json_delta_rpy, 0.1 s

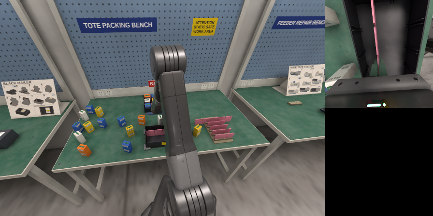R 454 219 45, 0 0 -100, -87 -50 0, 2. Base. Camera -89 34 727, 72 29 -64, 38 -93 0

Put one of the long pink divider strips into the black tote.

{"arm": {"position": {"x": -0.7, "y": -0.5, "z": -1.7}, "grip": 0.00}}
